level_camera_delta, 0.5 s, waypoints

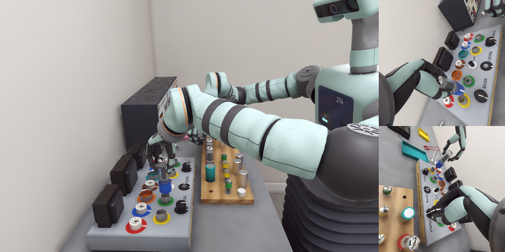R 25 326 747, 0 100 -1, -73 0 -68, 22, tips 13 20 105, 17 55 106, 4 55 106. L -77 302 527, 1 100 0, 79 -1 -61, 23, tips 12 -19 105, 18 -55 106, 4 -55 106. Base. Camera 494, -1 35 94, 100 3 0

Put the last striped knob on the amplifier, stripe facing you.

R456537410500500501485t500510498i500493498m500498499 L430530505499501502485t501491498i499507498m500501500
